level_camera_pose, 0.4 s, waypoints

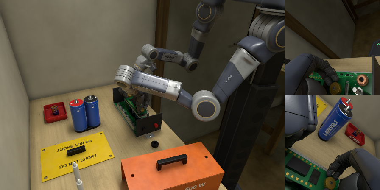R -54 516 865, 0 100 0, -92 0 -39, 23, tips 16 28 124, 24 65 125, 6 66 125, -10 43 56, -22 42 51. L 10 515 737, 1 100 0, -46 0 -89, 23, tips 14 -27 125, 24 -65 125, 6 -65 125, -10 -43 56, -22 -42 51. Base. Camera 611, 1 51 86, 100 -3 0
R486629466500600500408500461023t500500500i500500500m500500500r500500500l500500500 L503629434501600500454500411023t500500500i500500500m500500500r500500500l500500500 B500500500

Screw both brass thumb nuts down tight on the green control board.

R486629467499600501475500403026t500498500i500501500m500501500r500497503l500499503 L503629434500600499544499410025t501501500i500499501m500499500r500502504l500502503
